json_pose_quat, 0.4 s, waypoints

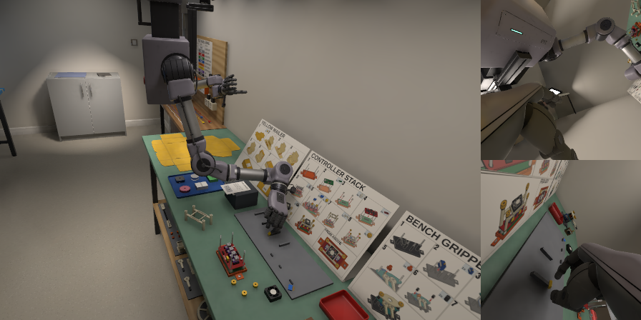R 355 -532 42, -43 -13 -89, 0 -99 15, 9, tips 15 29 124, 22 63 126, 5 43 74, -11 40 66, -27 38 59. L 358 107 417, 74 -64 18, 66 65 -39, 96, tips 15 12 123, 26 -105 124, 5 -106 125, -16 -106 122, -40 -102 103. Base. Camera 7 -1305 727, 24 87 -44, 97 -23 7
{"right": {"position": [0.355, -0.532, 0.042], "rotation": [0.071, 0.973, -0.018, -0.220], "gripper": 0.009, "thumb": [0.015, 0.029, 0.124], "index": [0.022, 0.063, 0.126], "middle": [0.005, 0.043, 0.074], "ring": [-0.011, 0.040, 0.066], "little": [-0.027, 0.038, 0.059]}, "left": {"position": [0.358, 0.107, 0.417], "rotation": [0.652, 0.097, 0.632, -0.408], "gripper": 0.096, "thumb": [0.015, 0.012, 0.123], "index": [0.026, -0.105, 0.124], "middle": [0.005, -0.106, 0.125], "ring": [-0.016, -0.106, 0.122], "little": [-0.040, -0.102, 0.103]}, "base": [0.000, 0.000, 0.000]}

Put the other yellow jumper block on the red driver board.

{"right": {"position": [0.355, -0.535, 0.027], "rotation": [0.073, 0.972, -0.024, -0.224], "gripper": 0.001, "thumb": [0.015, 0.035, 0.124], "index": [0.021, 0.058, 0.126], "middle": [0.005, 0.043, 0.075], "little": [-0.027, 0.037, 0.059]}}
